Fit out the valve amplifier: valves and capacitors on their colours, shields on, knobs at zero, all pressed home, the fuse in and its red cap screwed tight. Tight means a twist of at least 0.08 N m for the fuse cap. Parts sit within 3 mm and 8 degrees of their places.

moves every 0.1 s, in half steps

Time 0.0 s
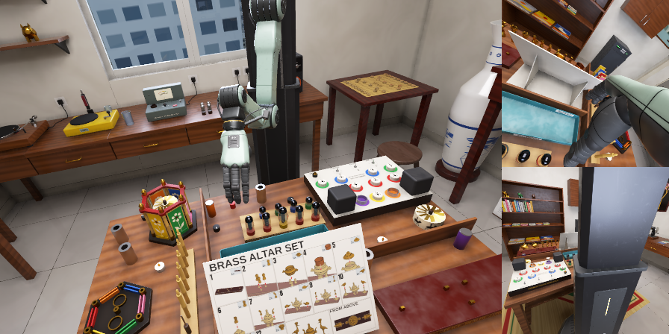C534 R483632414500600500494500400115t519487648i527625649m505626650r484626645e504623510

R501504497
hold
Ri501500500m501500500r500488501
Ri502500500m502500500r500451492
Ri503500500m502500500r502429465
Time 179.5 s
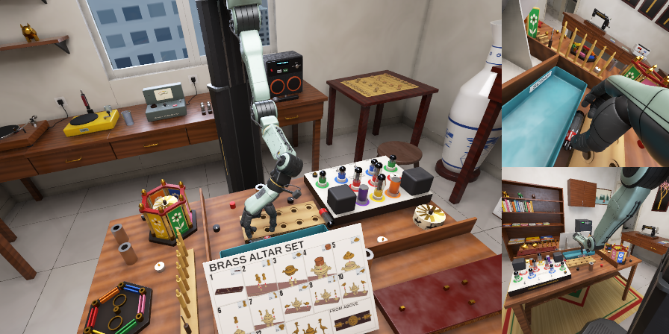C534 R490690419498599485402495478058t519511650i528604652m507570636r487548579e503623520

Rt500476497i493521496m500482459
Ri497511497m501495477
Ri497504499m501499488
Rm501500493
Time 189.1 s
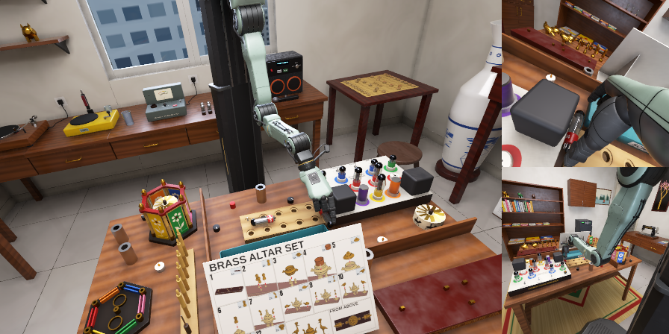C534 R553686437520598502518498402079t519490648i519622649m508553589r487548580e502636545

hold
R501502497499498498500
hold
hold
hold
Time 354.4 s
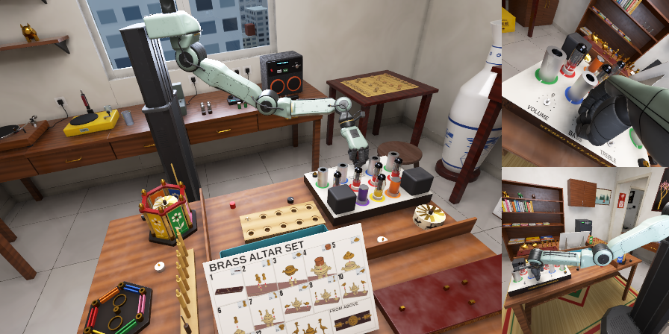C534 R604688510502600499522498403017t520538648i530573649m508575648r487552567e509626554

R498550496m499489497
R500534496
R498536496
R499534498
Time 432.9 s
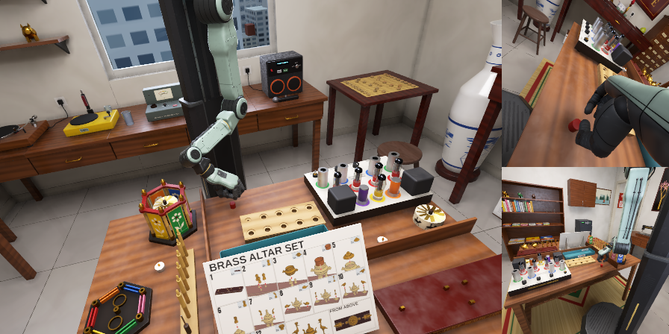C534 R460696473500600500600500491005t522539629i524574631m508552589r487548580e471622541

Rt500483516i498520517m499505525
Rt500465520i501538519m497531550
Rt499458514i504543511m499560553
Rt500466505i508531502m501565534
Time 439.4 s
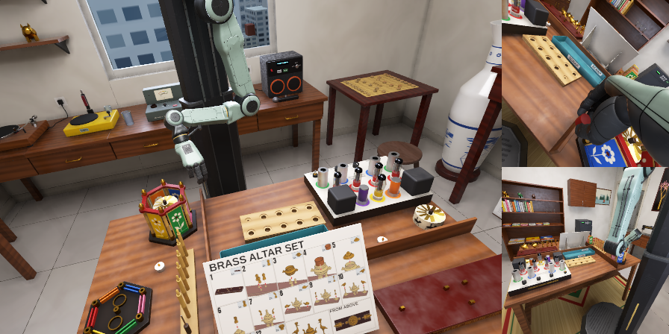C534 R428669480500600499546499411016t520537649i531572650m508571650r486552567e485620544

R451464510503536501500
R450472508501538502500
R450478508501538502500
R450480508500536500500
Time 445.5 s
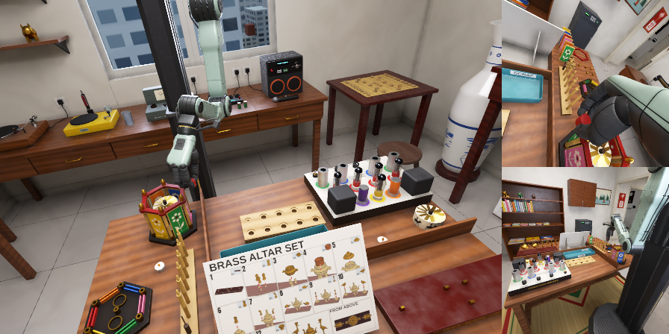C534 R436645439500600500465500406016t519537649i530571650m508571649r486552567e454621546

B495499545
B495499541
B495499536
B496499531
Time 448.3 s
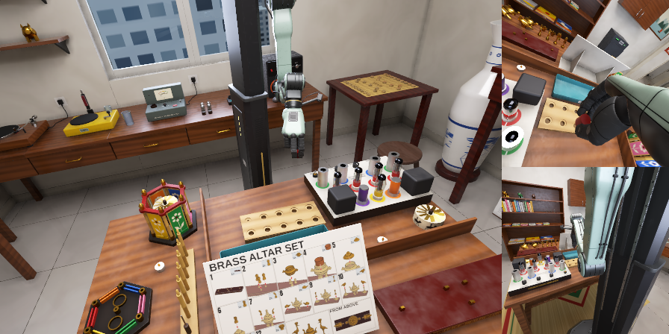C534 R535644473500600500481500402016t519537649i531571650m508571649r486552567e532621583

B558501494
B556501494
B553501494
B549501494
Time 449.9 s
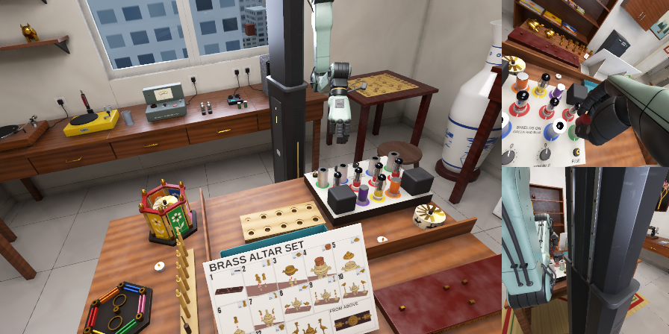C534 R578645492500600500476500403016t520537649i531571650m508571649r486552567e581621602

R471540509500522500500
R458552511500530500500
R452560512500536500500
R450564513500538500500
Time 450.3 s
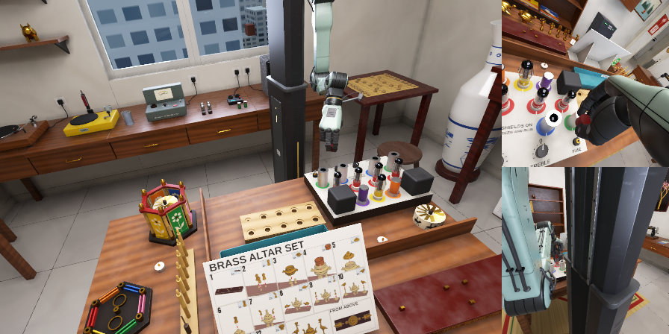C534 R570656494501600500456500410016t520537649i531571650m508571649r486552567e581622606

R450564513498538501500
R453564514499538503500
R456568512501534502500
R460570510500530500500
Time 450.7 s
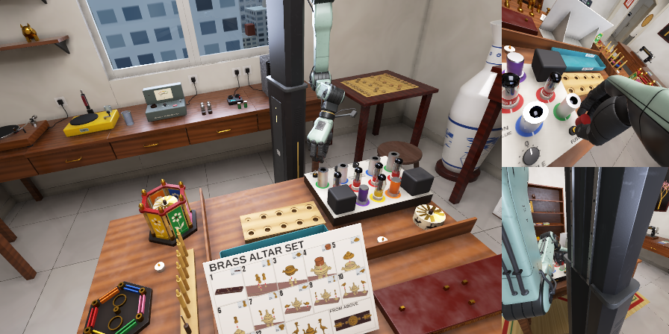C534 R559671497500600500432500426016t520537649i531571650m508571649r486552567e581622608

R472556508498522501500
R487540505499512503500
R496520502
hold
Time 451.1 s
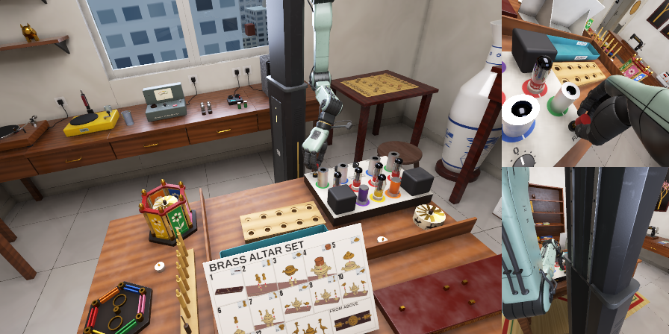C534 R555680498500600500425500434016t520537649i531571650m508571649r486552567e581622607

hold
R500500500
hold
R500498500
R497498499
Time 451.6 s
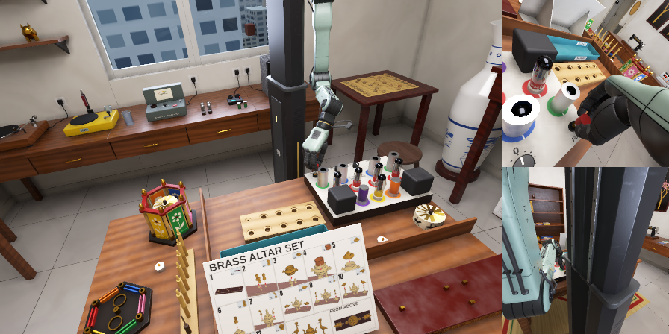C534 R555680498500600500425499434016t520537649i531571650m508571649r486552567e581622607

hold
hold
hold
R502500499
R503502496
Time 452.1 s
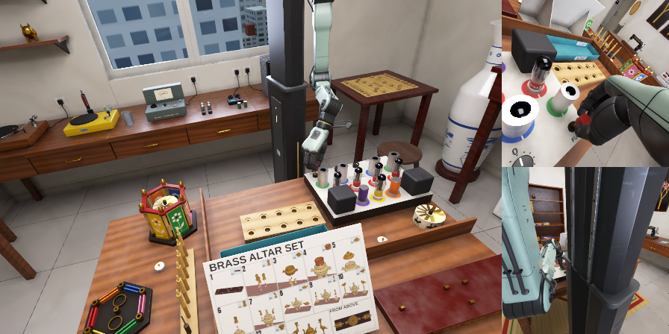C534 R555680498500600500425499434016t520537649i531571650m508571649r486552567e581622607

R501510497
R500518500
R500520500
R500520500
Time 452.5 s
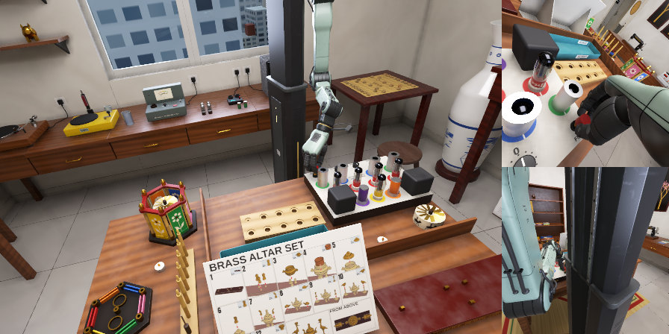C534 R555683498500600500425500434016t520537649i531571650m508571649r486552567e581622607

R500516500
R500510500
hold
hold
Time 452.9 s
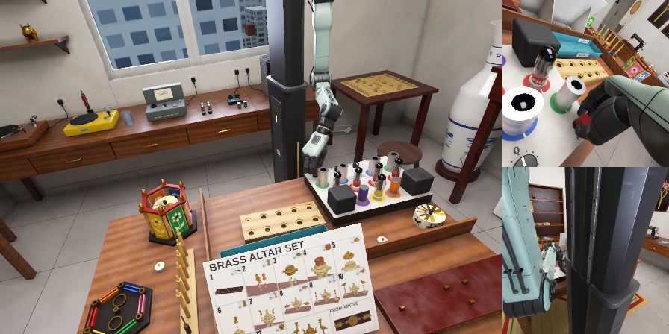C534 R555686498500600500425500434016t519537649i531571650m508572649r486552567e581622607

hold
R500500500500528500500t503520494i497489496m500492497
R500500500499554498500t503521493i497488496
R500500500500564500500
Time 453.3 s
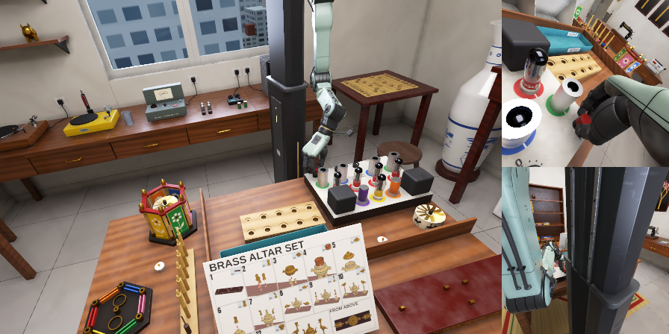C534 R555686498500600499413500451015t520537649i530571650m508572649r486552567e581622603

R500500500502570499500
R500500500502576499500
R502500499502582499500
R502500499502584499500
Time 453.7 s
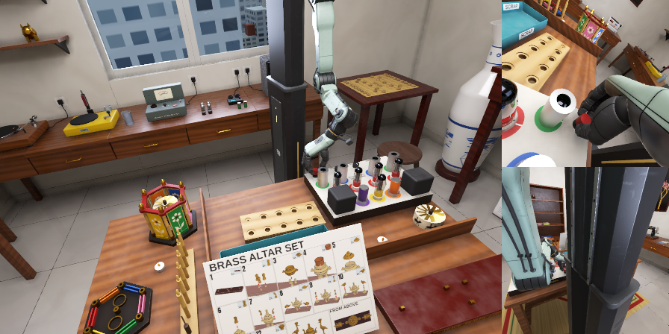C534 R555686498500600498400500507015t520538648i530572650m508572650r486552567e582618586

R500500500502584499500
R501498502504576498500
R503498501504546498500
hold
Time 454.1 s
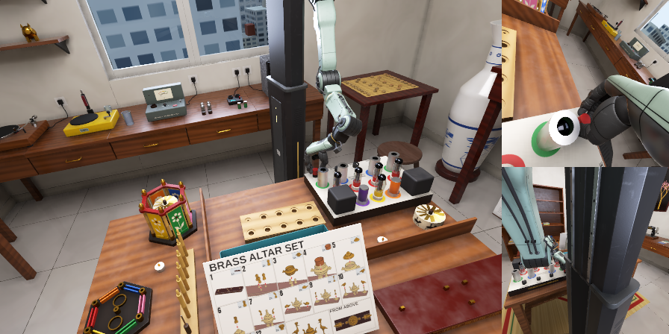C534 R555686498500600499417500556015t520538648i530572650m508572650r486552567e582612569

hold
R501498502500500500500
hold
hold
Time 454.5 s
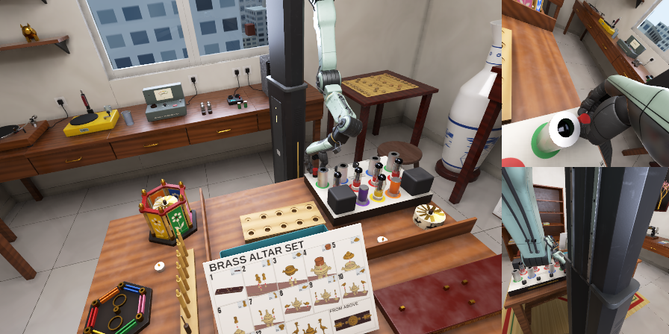C534 R555686498499600500418500557015t521538648i530572650m508571650r486552567e582612568

Rt500520494
hold
R501500502500498500500t500511497i499492498m500496498
R503500501499494498500t500501500i500499500m500499500
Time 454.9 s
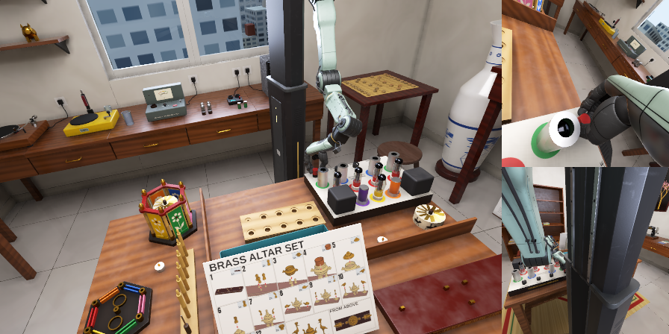C534 R555686498499600500418500557015t521538649i530572650m508571650r486552567e582612568

R503498501501492497500t500499500i500501500m500501500
R502500499502492499500
R502500499500476500500t500499499i499500499m500501499
R500500500500446500500i499500500m500501500
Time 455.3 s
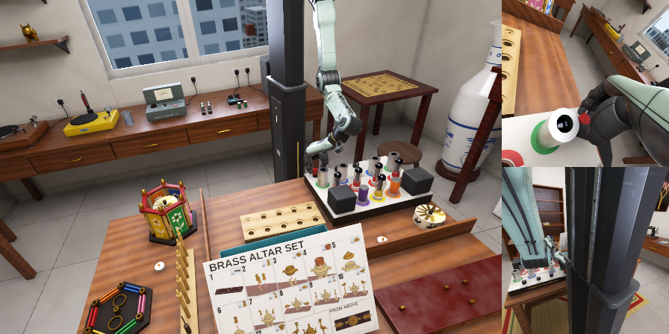C534 R555686498500600500412500547019t521536649i530575651m508573650r486552567e582613572

R500500500499422498500t500496500i499503500m500504500
R500500500497414499500t500497500m500504500
R499500498498416501500t500499500i500503499m500504499
R499502498498420501500i500501499
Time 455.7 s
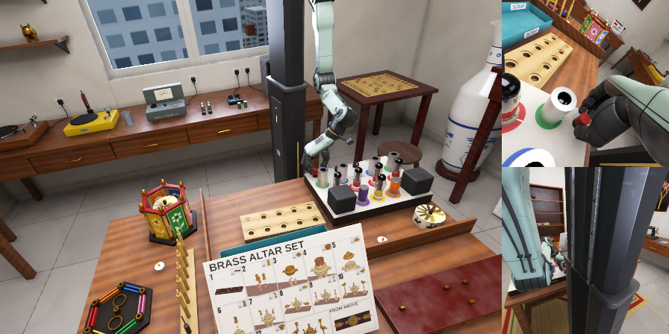C534 R555686498500600501401501486025t521533648i530578650m508577649r486552567e582620591

R499502498498426501500t499500500i501501499m500501500r500498505
R500500500498432501500r501497508
R500500500497438499500r501498509
R500502500497442499500r500499507
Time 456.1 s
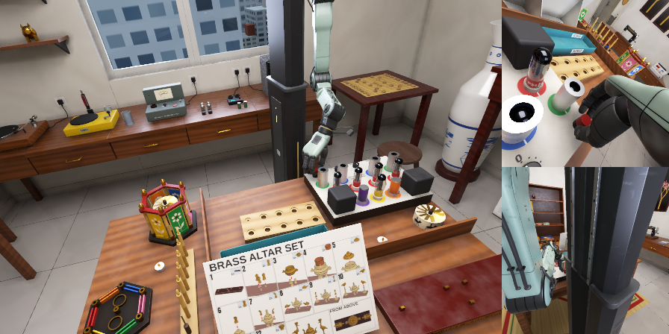C534 R555686497500600501422500437026t520533648i530579649m508578649r487549574e581622605

R498502501497450499500r500500505
R498500501497470499500
R500500500
hold
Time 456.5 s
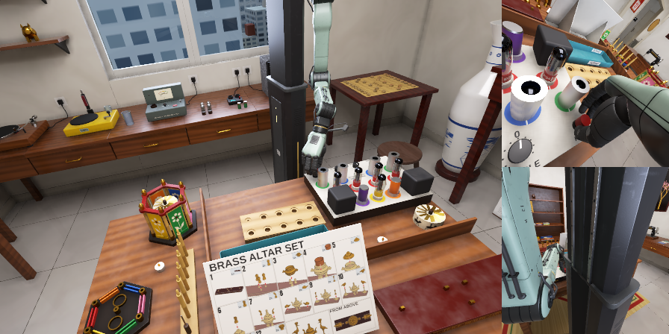C534 R555686498500600499440499420026t520533648i530579649m508578649r487549579e581622610

hold
R500500500500504500500m500499500
R500500500500506500500t499504500i500497500m500496500
R500502500502506499500
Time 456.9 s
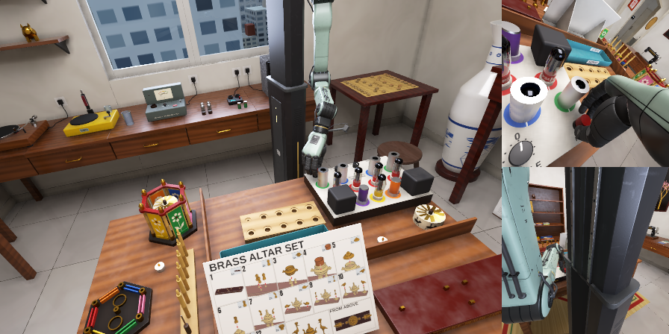C534 R555686498500600499437499422023t520535648i531577649m508576649r487549579e581622610

R500502500502510499500i500497500m500496500
R499500498500530500500t500498500i500497500m500496500
R499500498500548500500i500497500m500501500
R500500500500556500500i500497500m500501500
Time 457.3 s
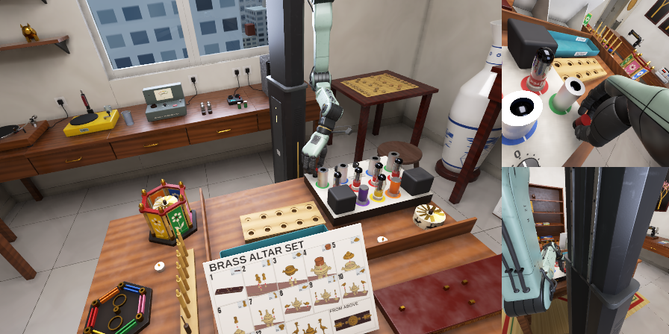C534 R555686497500600499422500437021t519535648i531574650m508574650r487549579e581622606

R501500502500562500500i500496500
R500500500500570500500
R500500500503576501500t500504499i500499499m500498499
R500500500503580501500t501512498i499497499m500494498r500500497
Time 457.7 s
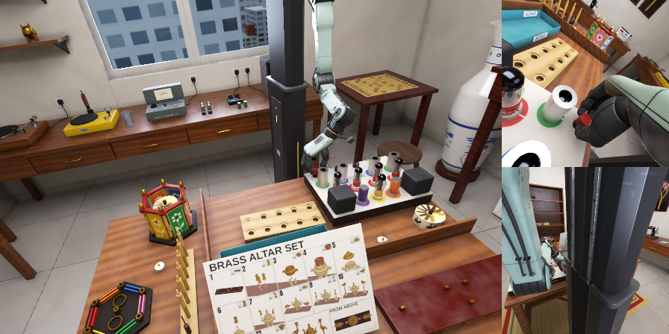C534 R555686498500600499400500493019t519535648i531572650m508575649r487549579e582620593

R501500502502584499500t502519495i498493497m500491496r500500496
R501500502502586499500t502517495
R501498502502584499500t501517495i498490497m499491497r500500497
R501498502502556499500r500500497
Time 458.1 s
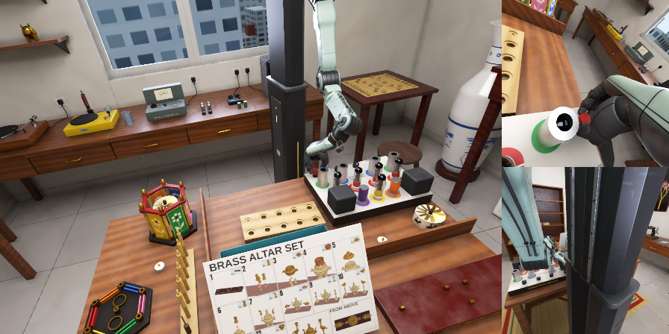C534 R555686498499600499415500553015t521539648i530572650m508573649r487549575e582613572

R501498502502520499500r500500497
Rt500516495r500501497
Rr500501497
R501500502500500500500
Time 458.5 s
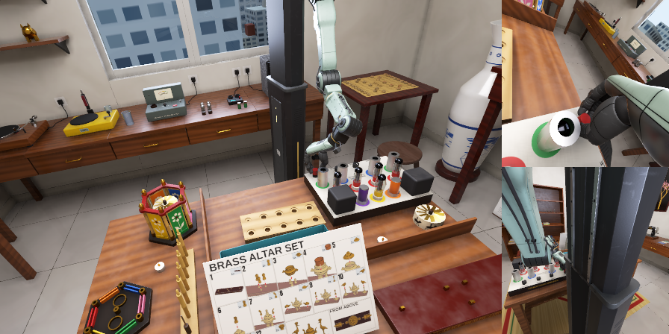C534 R555686498499600499418500557014t521539648i530572650m507572649r487550571e582611568

Rt499516495r500501497
hold
hold
Rm500493497r500501498
R501498502500494500500t499508498i499495499m500497499r500501500
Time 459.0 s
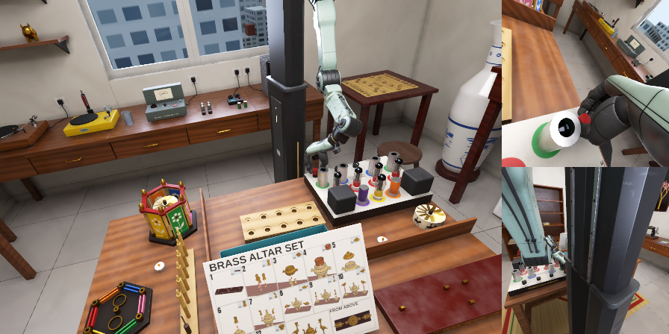C534 R555686498499600500418500557014t521539648i530572650m507572649r487551568e582611568

R501498502499490498500t500499500i500501500m500500501r500500501
R501500502499490498500m500501500
R501500502500486500500
R502500499500458500500t499500500i500501500m500501499
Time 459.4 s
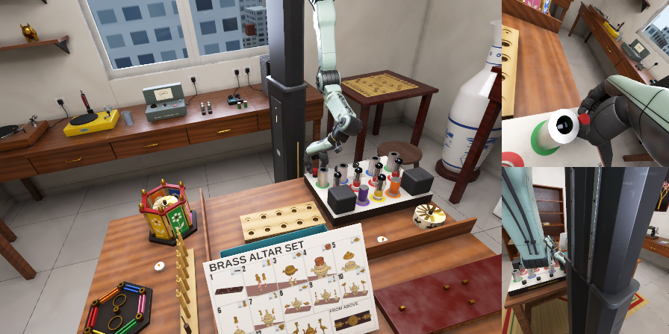C534 R555686498500600500414500551018t521537648i531574650m507573650r487551569e582613571

R502500499500428500500t499499500i500501500m500502500
R500500500498414501500t500497500i500502500m500503500
R499500498498412501500t500498500m500503500
R499500498497416499500t500500499
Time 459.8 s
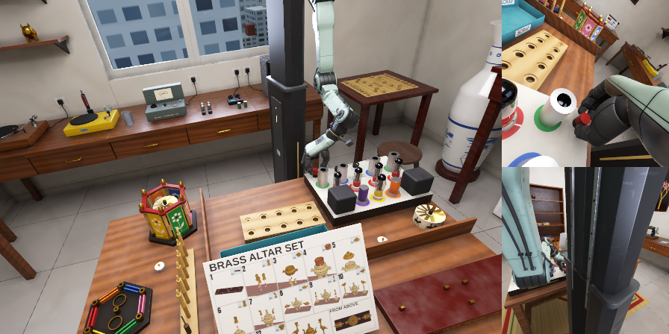C534 R555686498500600501400500501022t521535648i531576650m507576649r487551569e582619589

R499500498497422499500t500501500
R499498498498426501500i500501500m500501500r500499502
R499498498496434502500t499499501i500502500r500498506
R500498500497442499500r500499507
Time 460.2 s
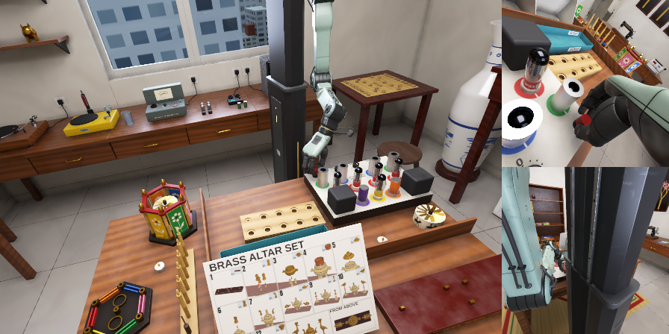C534 R555686498500600501419500441023t521536648i531577650m507577649r487550571e581622604

R500498500497444499500r500499507
R499498498498458501500t499499500m501501500r500499505
hold
hold
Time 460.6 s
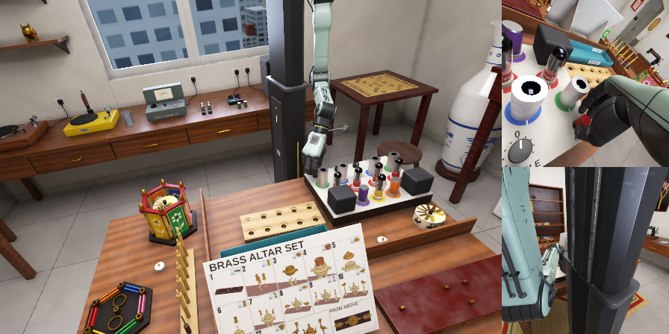C534 R555686498500600500440500420025t520534649i531578650m508578649r487548579e581622609

R500500500497500499500
hold
Ri500499500r500500501
R500500500500502500500t500504500i500496500m500497500
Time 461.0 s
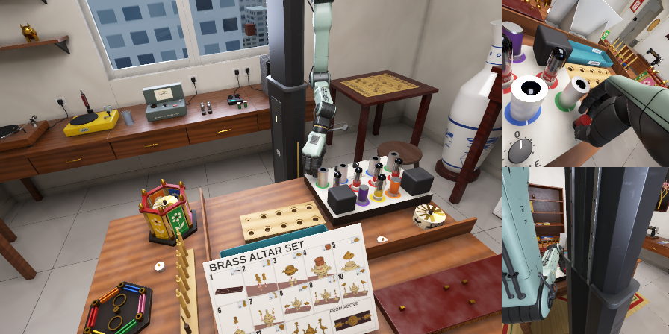C534 R555686498500600499440499420026t519534649i531578650m508579649r487548579e581622610

R500502500500506500500t500505500i500495500m500496500
R502502499500506500500i500494500
R499500498500506500500t500499500i500494500m500496501
R499500498500522500500i500494500m500496501
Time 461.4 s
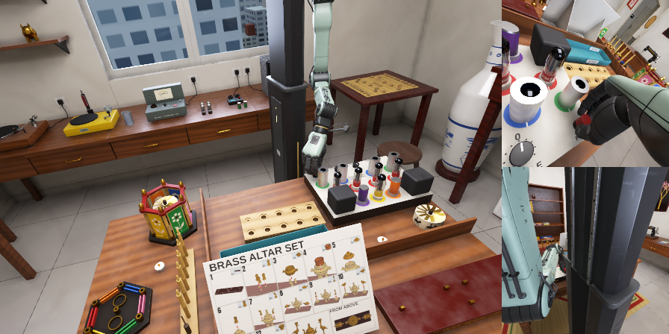C534 R555686498500600499436499423019t519536649i531572650m508575650r487548580e581622609

R500500500502542499500t501506498i499498499m500499499r500500499
R500502500502554499500t502515496i499496498m499497497r500501497
R501502502500560500500t502521494i498492496m499493495r500500496
R501500502501566502500t502520494i498490496m499491496
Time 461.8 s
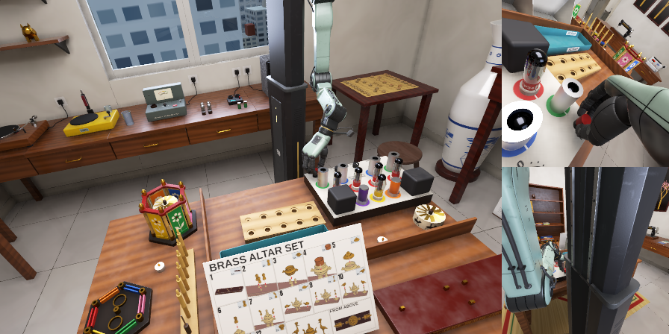C534 R555686497500600499412500453015t519539648i531571650m508574649r487549577e581622602

R498500501503572501500r500500497
R498498501502578499500t501517495r500500497
R499498503502584499500r500500497
R500498504502586499500r500501497
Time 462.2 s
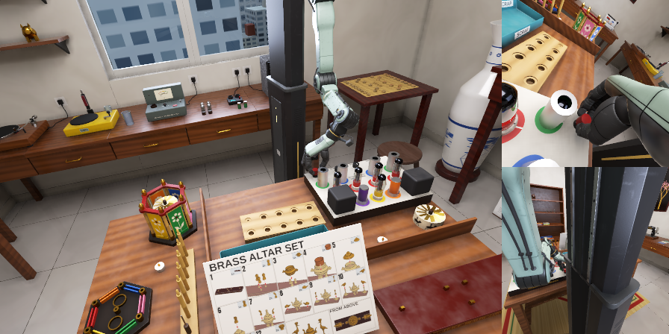C534 R555686497500600499401500511015t520539648i531571650m508574649r487548574e582618584

R500498504502586499500r500501497
R502498504502568499500
R502498504502534499500r500501497
hold
